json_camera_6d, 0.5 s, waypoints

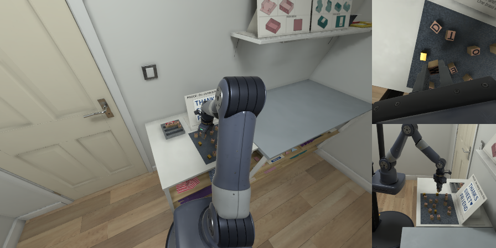R 117 70 799, -1 69 72, 54 -61 59, 21. Base. Camera 702, 0 -71 -70
{"arm": {"position": [0.117, 0.070, 0.799], "rotation": [-0.843, -0.392, 0.368, 0.538, -0.606, 0.586], "gripper": 0.021}, "base": [0.000, 0.000, 0.000]}

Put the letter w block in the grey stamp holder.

{"arm": {"position": [-0.010, 0.009, 0.863], "rotation": [-0.988, 0.095, -0.123, -0.153, -0.742, 0.653], "gripper": 0.000}, "base": [0.000, 0.000, 0.000]}
